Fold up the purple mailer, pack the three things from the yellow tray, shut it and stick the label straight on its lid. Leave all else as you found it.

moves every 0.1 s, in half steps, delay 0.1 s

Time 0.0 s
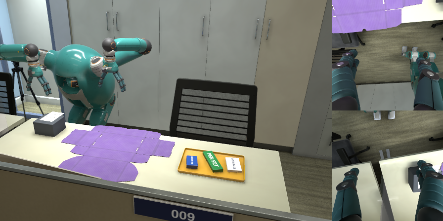C524 R315648645500600500594500466126t500425646i512574647m488574647e248601676 L423637633500600501406500535126t500575645i512426647m488426647e465592694

hold
R500496500 L500496500e498492503
R500484500e502508494 L500486500e494474508
R502470501e503508492 L500472500e494458511
R500460500e506496495 L502458501e496450509
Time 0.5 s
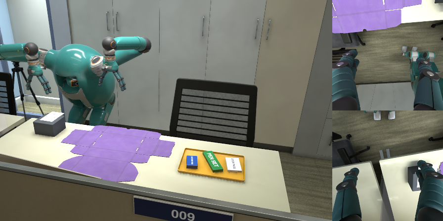C524 R315645645500600500594500466126t500425646i512574647m488574647e248601676 L423635633500600500406500535126t500575645i512426647m488426647e464590695

R500450500499500502500e507482498 L499448502497500500500e497448508
R500448500e507474500 L500448500e498448506
R499450502e506470502 L500450500e498450503
R500458500e505470504 L500458500e499454502
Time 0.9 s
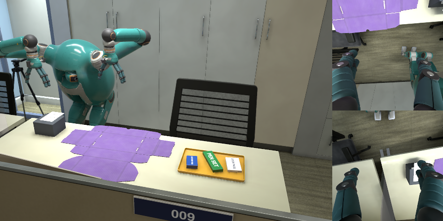C524 R315633645500600500594500466126t500425646i512574647m488574647e250596676 L423622633500600499406500535126t500575645i512426647m488426647e463576696

R500460500e504470505 L500460500e502458501
R500458500498500499500e505468506 L502458501e503458502
R502458501e504466508 L502458501e504458501
R502458501e507464508 L500460500e504458501
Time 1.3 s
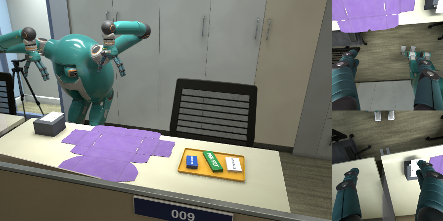C524 R315624645500600499594499466126t500425646i512574647m488574647e251589677 L423613633500600499406500535126t500575645i512426647m488426647e463567697

R500460500e508464509 L500460500e504458501
R499462502e507466510 L500460500e506460499
R499462502499500502500e509466512 L500462500e507462498
R500466500e510468513 L500466500e508464496
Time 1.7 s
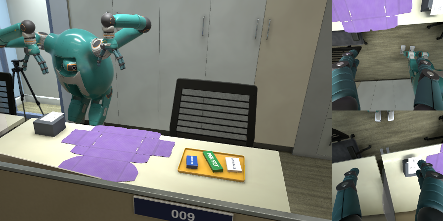C524 R315615645500600499594500466126t500425646i512574647m488574647e253581679 L424604633500600499406500535126t500575645i512426647m488426647e464558696

R501472498e511472516 L498470499e509468492
R500482497503500500500e510480517 L498480496e511474488
R498500499504500498500e508500509 L498496496503500500500e507486488
R498508499e503512502 L500504497
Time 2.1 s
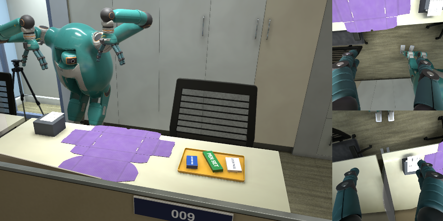C524 R315610645500600499594500466126t500425646i512574647m488574647e255577682 L423600633500600500406500535126t500575645i512426647m488426647e466553695

hold
hold
hold
hold
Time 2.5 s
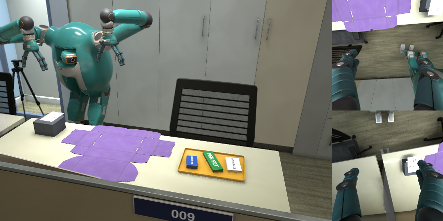C524 R315612645500600500594500466126t500425646i512574647m488574647e255579682 L423601633500600501406500535126t500575645i512426647m488426647e466552693

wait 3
R500498500
hold
Rt500501500i500499500m500499500 Lt500498500i500502500m500502500
R500490500t500510500i500490500m500490500 L500492500t500490500i500510500m500510500
R500480500t500512500i500488500m500488500e502478501 L500480500t500488500i500512500m500512500
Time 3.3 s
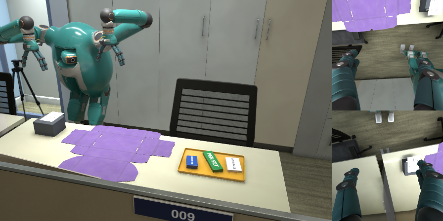C524 R315612645500600500594500466126t500426646i512573647m488573647e255579682 L423600633500600501406500535126t500574646i512427647m488427647e466552693

R500480500t500511500i500489500m500489500e500476503 L500480500t500489500i500511500m500511500
Rt500508499i500490499m500490499 Lt500492500i500511500m500511500
Rt500506500i500489500m500489500 Lt500494500i500511500m500511500
Rt500506500i500489500m500489500 Lt500494500i500511500m500511500
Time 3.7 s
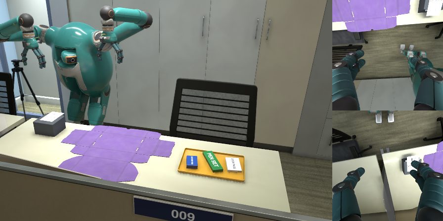C524 R315609645500600500594500466099t500441646i512556647m488556647e255576683 L423598633500600501406500535098t500559646i512444647m488444647e466553693

Rt500506500i500488500m500488500 Lt500494500i500511500m500511500
Rt500507500i500489500m500489500 Lt500493500i500511500m500511500 B500501500
Rt500508500i500489500m500489500 Lt500493500i500511500m500511500 B501503501
Rt500508500i500488500m500488500 Lt500492500i500511500m500511500 B501506502
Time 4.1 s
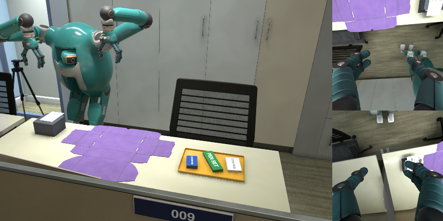C524 R315609645500600500594500466078t500448646i512543647m488543647e256576682 L424597633500600501406500535078t500552646i512457647m488457647e467553693

Rt500509500i500488500m500488500 Lt500491500i500512500m500512500 B502509502
Rt500509500i500488500m500488500 Lt500491500i500512500m500512500 B503512503
Rt500509500i500488500m500488500 Lt500491500i500512500m500512500 B503515504
Rt500510500i500488500m500488500 L500500500t500491500i500513500m500513500 B503517505
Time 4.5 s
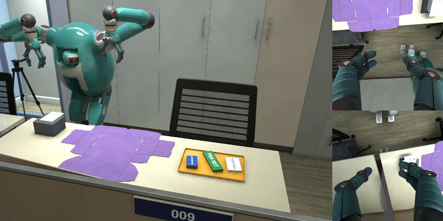C524 R320609641500600500594500467054t500458646i512529647m488529647e261576679 L429598631500600501406500534055t500542646i512470647m488470647e471553691

Rt500512500i500489500m500489500 Lt500489500i500512500m500512500 B504520505
Rt500512500i500494500m500494500 Lt500488500i500506500m500506500 B505522506
Rt500513500i500495500m500495500 Lt500487499i500505499m500505499 B505525507
Rt500512500 Lt500487499 B506527508
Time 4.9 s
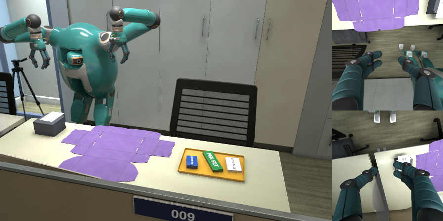C524 R331609636500600500595500469031t500472646i512520647m488520647e270576672 L439597627500600501405500532031t500529646i512480647m488480647e481553688

Rt500508498i500492498m500492498 Lt500496499i500505499m500505499 B506529508
Rt500504500i500499500m500499500 Lt500488496i500511497m500511497 B506531508
Rt500502500i500501500m500501500 Lt500497500i500501500m500501500 B507533509
Lt500489497i500506498m500506498 B507535510
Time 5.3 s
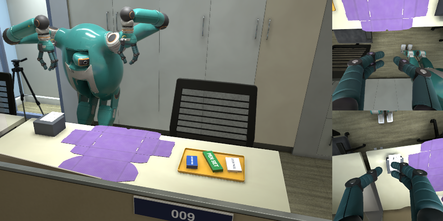C524 R343609629500600500596500471019t500480645i512515646m488515646e280576665 L452597623500600501405500530015t500519644i512487645m488487645e490553686

Lt500502502i500494502m500494502 B508536510
B508537510
B508538510
Lt500502501 B508539511
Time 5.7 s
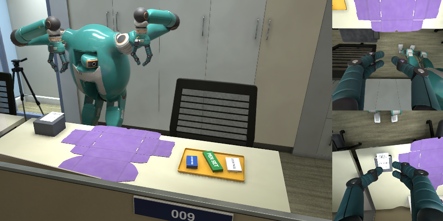C524 R363609619500600500597500474021t500481646i512518647m488518647e301576652 L472597617500600501404500527019t500519645i512483647m488483647e510553680

Li500499500m500499500 B508539511
B508539511
B508540511
B508540511
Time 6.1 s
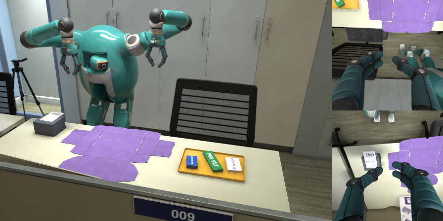C524 R382609611500600500597500477021t500481646i512518647m488518647e319575642 L491597612500600501403500524020t500519646i512482647m488482647e527553677

B508539510
B508538510
B508538510
B507537510
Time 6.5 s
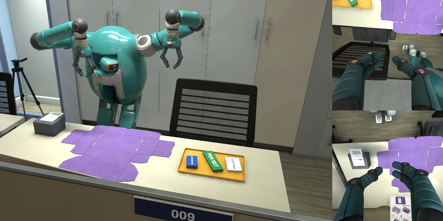C524 R401609603500600500598500480021t500481646i512518647m488518647e337575632 L510597608500600501402500521020t500519646i512482647m488482647e544553674

B507536510
B507534510
B507532509
B507530508
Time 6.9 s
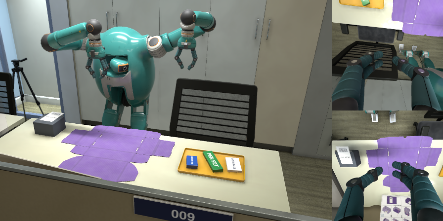C524 R419609597500600500599500483021t500481646i512518647m488518647e353575624 L528598605500600500402500518020t500519646i512482647m488482647e559553671

B506529508
B505527507
B505524507
B505522506
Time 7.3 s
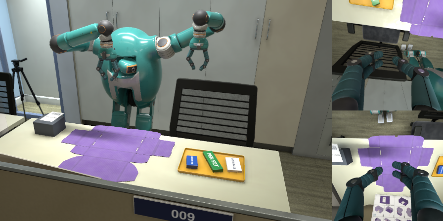C524 R433609592500600500599500486021t500481646i512518647m488518647e366575617 L541598602500600500401499516020t500519646i512482647m488482647e571553670

B504520505
B503517504
B503514504
B503511504
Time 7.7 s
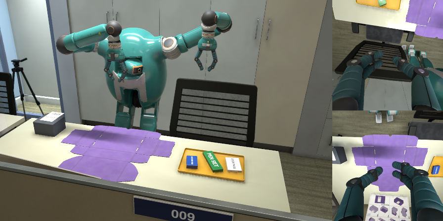C524 R441609589500600500599500487021t500481646i512518647m488518647e375575614 L550598601500600501401500514020t500519646i512482647m488482647e579553669

B502508503
B501505501
hold
hold
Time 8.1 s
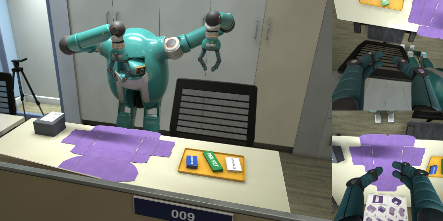C524 R444609588500600500599500487021t500481646i512518647m488518647e378575612 L553598601500600501401500514020t500519646i512482647m488482647e581553669

hold
hold
hold
L475526474500500503500
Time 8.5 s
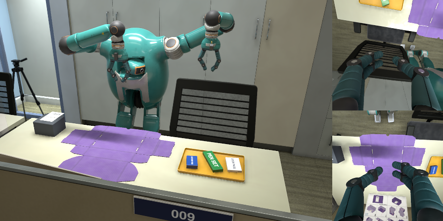C524 R444609588500600500599500487021t500481646i512518647m488518647e378575612 L552597601500600501401500514020t500519646i512482647m488482647e581553669

L447550451501502506500
L438562439502502507500
L438558439501502506500
L437558441500502507500
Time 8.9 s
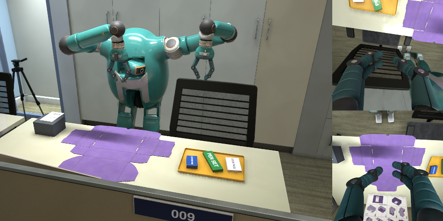C524 R444609588500600500599500487021t500481646i512518647m488518647e378576612 L542608591496600502401496515020t500519646i512482647m488482647e583564654

L439558442500500507500
L439558442500500507500
L437558441500502507500e467550433
L437558441500502507500e462548437
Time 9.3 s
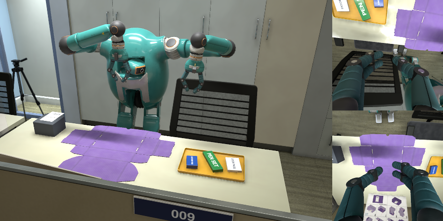C524 R444609588500600500599500487021t500481646i512518647m488518647e378575612 L526622576490599502402490516020t500519646i512482647m488482647e577583632

L439558442501502506500
L439560442501502506500
L440558440500502507500
L439558442500502507500
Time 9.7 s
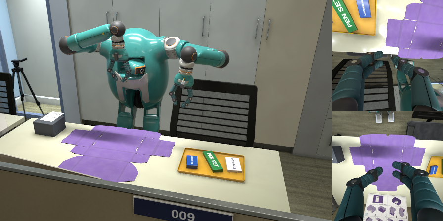C524 R444609588500600500599500487021t500481646i512518647m488518647e378575612 L513635563485599504403485517020t500519646i512482647m488482647e566593619

L439558442500502507500
L439560442500502507500
L440558440500500507500
L439558442500500507500
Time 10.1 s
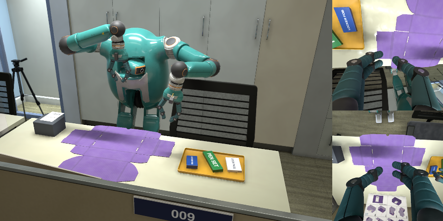C524 R444609588500600500599500487021t500481646i512518647m488518647e378575612 L499648551480598505404479518020t500519646i512482647m488482647e553602609

L439558442500502507500
L439558442498502506500
L442554444498502506500
L465532467
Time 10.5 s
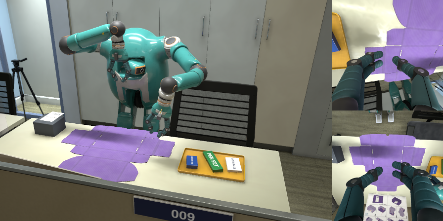C524 R444609588500600500599500487021t500481646i512518647m488518647e378575612 L487659540476597505405475519020t500519646i512482647m488482647e540606603

L488510489
hold
hold
hold
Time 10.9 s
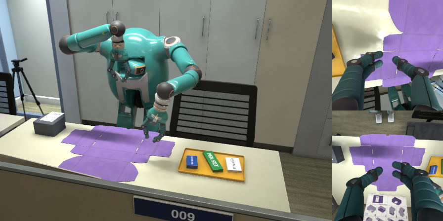C524 R444608588500600500599500487021t500481646i512518647m488518647e378575612 L484661537475597505405474520020t500519646i512482647m488482647e533607601

R500502497
R499504492496500499500
R499506484493498500500
R500510477488498499500
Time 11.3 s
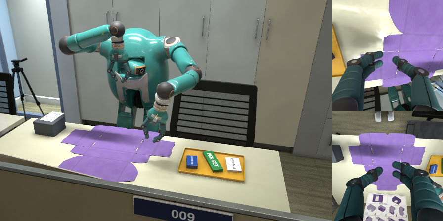C524 R444609587501600497599499488021t500481646i512518647m488518647e377576612 L484661537475597505405474520020t500519646i512482647m488482647e533607601

R498514466484498498500
R497516458481496498500
R495518449477494498500e485500504
R493518442471490498500
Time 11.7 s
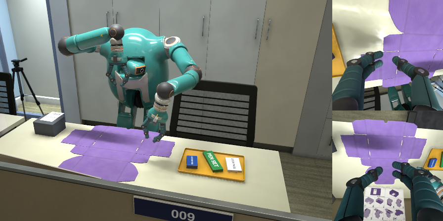C524 R444612579502599486599497491021t500481646i512518647m488518647e376577612 L484661537475597505405474520020t500519646i512482647m488482647e533607601

R489516434467488501500
R487516430465486504500
R485512424461482506500e478504506
R484508421457478508500e475502506
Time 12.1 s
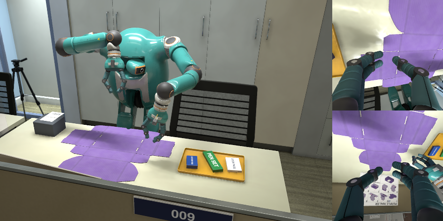C524 R441616561504591459600497503021t500481646i512518647m488518647e371578614 L484661537475597505405474520020t500519646i512482647m488482647e533607601

R481502421453474513500
R482500424451470516500
R483492425450466520500
R487490433448462526500
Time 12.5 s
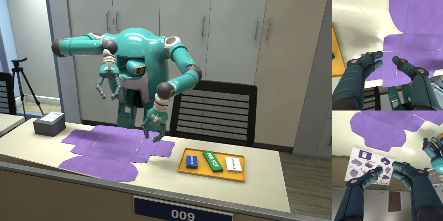C524 R437615544507572431596513524021t500481646i512518647m488518647e366580615 L484661537475597505405474520020t500519646i512482647m488482647e533607601

R490486443447458531500
R498486456448454536500
R503488470448450543500
R509496484450448547500
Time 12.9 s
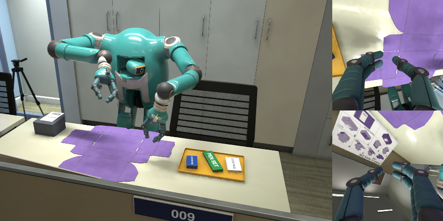C524 R437612533519544412576550542021t500481646i512518647m488518647e359582618 L484661537475597505405474520020t500519646i512482647m488482647e533607601

R517504500450444550500
R525508514450442550500e468508516
R534504518453442543500e472508514
R541488515460444527500e480510510
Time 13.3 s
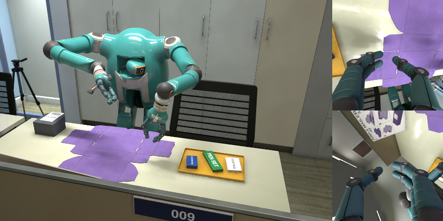C524 R442612534542524412538583541021t500481646i512518647m488518647e354584620 L484661537475597505405474520020t500519646i512482647m488482647e533607601

R539478511468448516500e486512509
R532482514474452515500e490514507
R521498518478454519500e488514506
R512518524484454525500
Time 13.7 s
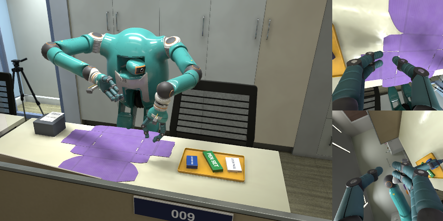C524 R450609539572514432508596528021t500481646i512518647m488518647e350587622 L484662537475597505405474520020t500519646i512482647m488482647e533607601

R501530526487456530500
R488542526489460534500
R475560526494464538500e492512507
R462570524499468542500e492514507
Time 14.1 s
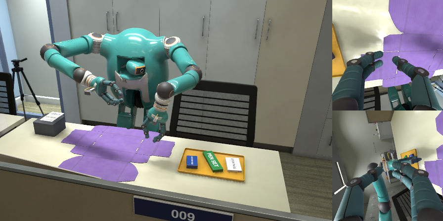C524 R448619545584529455477596518021t500481646i512518647m488518647e347589624 L484661537475597505405474520020t500519646i512482647m488482647e533607601

R448576519502472544500e492512507
R437578518505476544500e492510504
R430574517507480545500e492508504
R421574516509484544500e494506505
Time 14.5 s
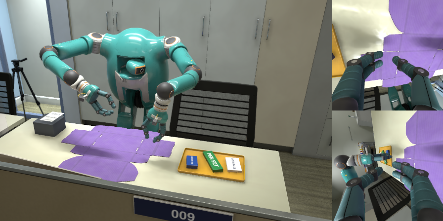C524 R437634549579553469448585513021t500481646i512518647m488518647e346591625 L484662537475597505405474520020t500519646i512482647m488482647e533607601

R416568515511488543500e495506504
R413562513512490541500e495506504
R413558513513494540500e496506502
R416546512514496538500e498504503
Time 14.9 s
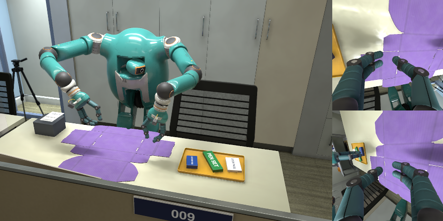C524 R418649552560577481423563513021t500481646i512518647m488518647e344593626 L484662537475597505405474520020t500519646i512482647m488482647e533607601

R418538513514498535500e498504503
R423534513512498531500e498504503
R432528511510500527500e496504502
R440520510509500524500e498502503
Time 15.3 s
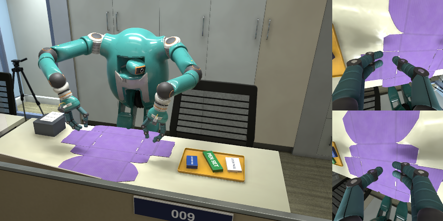C524 R400657555540591489410541516021t500481646i512518647m488518647e343594627 L484661537475597505405474520020t500519646i512482647m488482647e533607601

R450516510508500519500e499502502
R462508507506502515500e499500502
R472508507504502511500e500502500
R485504504502500507500e500502500
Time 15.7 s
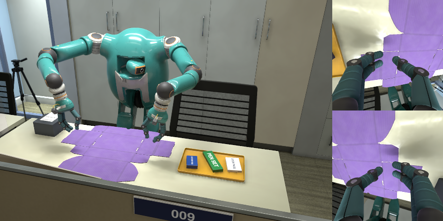C524 R390661557527596494406527519021t500481646i512518647m488518647e343595627 L484662537475597505405474520020t500519646i512482647m488482647e533607601

hold
hold
hold
R500500500
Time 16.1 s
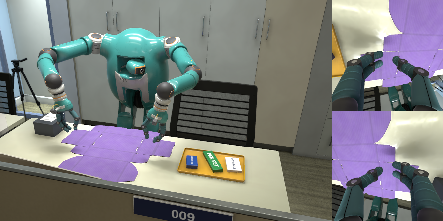C524 R389661557525597495405526519021t500481646i512518647m488518647e343595627 L484662537475597505405474520020t500519646i512482647m488482647e533607601

R500504500 L500502500
R500532497 L494534498
R499568494 L489572494
R498592493 L486596495
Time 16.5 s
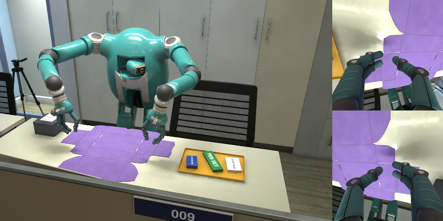C524 R389668557525597495405526519021t500481646i512518647m488518647e344599627 L483669537475597505405474520020t500519646i512482647m488482647e531610601

R496592492500502500500 L485594494
R498576496 L490578497500500500500
R500558500 L497558500
R500532500 L500534500
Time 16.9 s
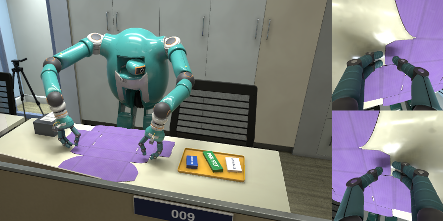C524 R388685555526597495406526520020t500481646i512517646m488517646e349608626 L481686536475597506405474520020t500519646i512482647m488482647e523616601

R500514500
hold
Rm500503502
R504510501i500504502m500504502 Li500497502m500497502
R515508496i500505502 L486506502m500496502
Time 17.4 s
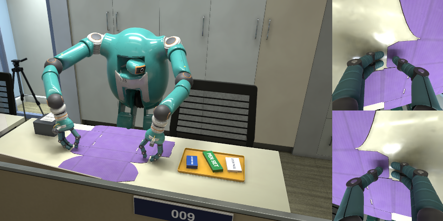C524 R388685555525597494405526520018t500481646i512515645m488515645e349608626 L482687536475597505405475520018t500519646i512484645m488484645e522616601

R526506492m500505503 L472504504i500496502
R526504492i500505503m500506503 L471504506i500496502m500496502
R518504496i500505503 L480504503i500496502m500496502
R512502497m500504502 L486500502
